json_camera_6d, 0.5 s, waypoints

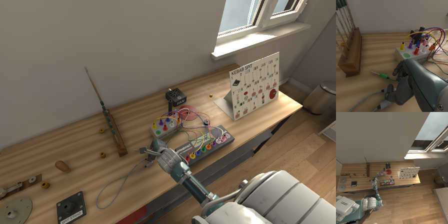R -92 204 770, -49 54 68, 11 -74 66, 15, tips 17 26 106, 17 68 108, 6 44 75, -10 40 66, -22 39 59. Base. Camera 740, 0 -66 -75
{"arm": {"position": [-0.092, 0.204, 0.770], "rotation": [-0.863, -0.403, -0.306, 0.110, -0.740, 0.664], "gripper": 0.015, "thumb": [0.017, 0.026, 0.106], "index": [0.017, 0.068, 0.108], "middle": [0.006, 0.044, 0.075], "ring": [-0.010, 0.040, 0.066], "little": [-0.022, 0.039, 0.059]}, "base": [0.000, 0.000, 0.000]}

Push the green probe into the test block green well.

{"arm": {"position": [-0.110, 0.198, 0.781], "rotation": [-0.858, -0.416, -0.302, 0.130, -0.743, 0.656], "gripper": 0.015, "thumb": [0.017, 0.025, 0.106], "index": [0.017, 0.069, 0.107], "middle": [0.006, 0.044, 0.075], "ring": [-0.010, 0.040, 0.066], "little": [-0.021, 0.040, 0.059]}, "base": [0.000, 0.000, 0.000]}
